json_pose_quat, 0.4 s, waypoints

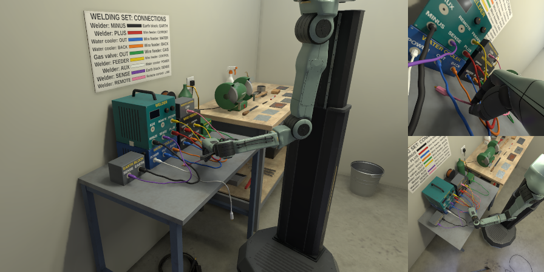R 278 -396 851, -25 -43 -87, -43 -75 50, 0, tips 20 46 149, 22 65 151, 8 53 90, -13 49 79. Base. Camera 1244 469 1480, -69 -63 -37, -67 74 0
{"arm": {"position": [0.278, -0.396, 0.851], "rotation": [0.249, 0.934, -0.249, -0.067], "gripper": 0.000, "thumb": [0.020, 0.046, 0.149], "index": [0.022, 0.065, 0.151], "middle": [0.008, 0.053, 0.090], "ring": [-0.013, 0.049, 0.079]}, "base": [0.000, 0.000, 0.000]}

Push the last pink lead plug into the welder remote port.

{"arm": {"position": [0.274, -0.375, 0.896], "rotation": [0.203, 0.949, -0.235, -0.054], "thumb": [0.025, 0.089, 0.127], "index": [0.031, 0.021, 0.127], "middle": [0.008, 0.052, 0.083], "ring": [-0.013, 0.049, 0.074]}}
